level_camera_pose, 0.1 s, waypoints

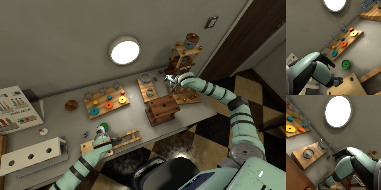R 225 731 496, 0 100 0, -42 0 91, 80, tips 12 -7 104, 20 86 105, 6 85 105. L -168 803 185, 0 100 0, 50 0 -86, 22, tips 13 -15 104, 13 -63 105, 5 -36 62. Base. Camera 965, 6 87 49, 100 -7 0
R556683374500600500458500591080t500500500i500500500m500500500 L458701296500600500550500414022t500500500i500500500m500500500 B500500500

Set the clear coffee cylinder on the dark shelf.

Ri500499500 L458701296500600500550500414021i500501500m500500501 B524551473
